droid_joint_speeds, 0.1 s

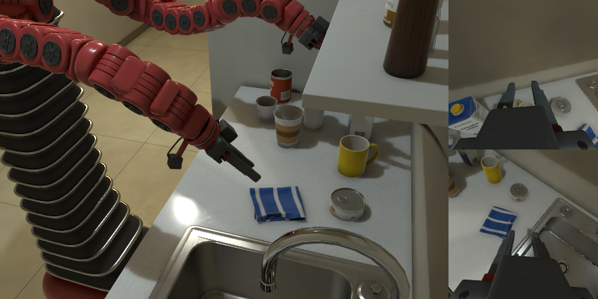R joints 78 38 -35 -4 56 -20 -60, 737 -319 1135, 52 36 -78, 57 -82 1, 32. L joints 17 25 -21 11 -20 -21 7, 894 29 1237, 85 -14 -51, -16 -99 -1, 30. Torso joints 803. Camera 931 -994 1703, -28 76 -59, 95 32 -4

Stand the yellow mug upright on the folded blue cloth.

[0.20, -0.07, 0.00, 0.19, -0.49, -0.15, 0.60, 0.61, -0.24, 0.10, 0.16, -0.19, 0.03, 0.23, 0.30, 0.63, -0.009]
